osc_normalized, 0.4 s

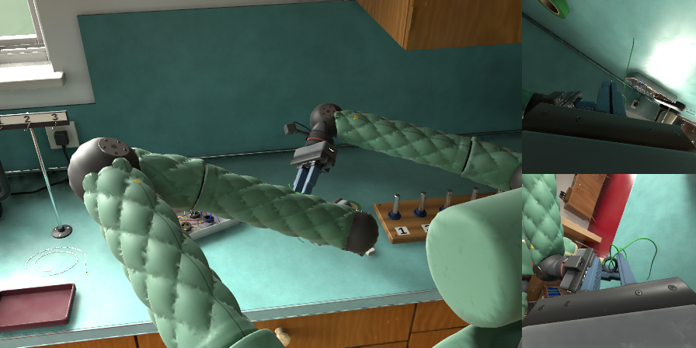R 739 14 161, -68 56 -47, 72 41 -56, 28. L 719 0 107, 89 14 -43, -28 91 -30, 2. Camera -200 372 889, 80 -22 -56, -28 -96 -2

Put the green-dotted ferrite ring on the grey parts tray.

[0.037, 0.037, 0.037, 0.000, 0.000, 0.000, 1.00, -0.026, -0.029, -0.005, -0.063, 0.076, 0.001, 1.00]
